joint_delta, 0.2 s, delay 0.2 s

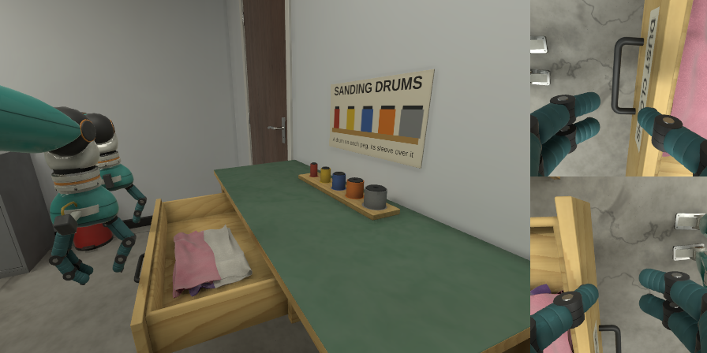R joints 105 53 -89 104 -84 75 71, 463 -108 899, 0 0 -100, -100 -1 0, 32, tips 0 -25 145, 12 24 146, -12 24 146. L joints 85 52 -65 108 -102 90 74, 464 119 888, 8 0 -100, 100 1 8, 30, tips 0 24 145, 12 -23 147, -12 -23 146. Torso joints 452. Base. Camera 618 -555 1160, 31 91 -28, 94 -34 -5

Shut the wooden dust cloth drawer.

R500500500500500500500499t500499500i500500500m500500500 L445508448619296455612501t500500500i500500500m500500500 B500500500
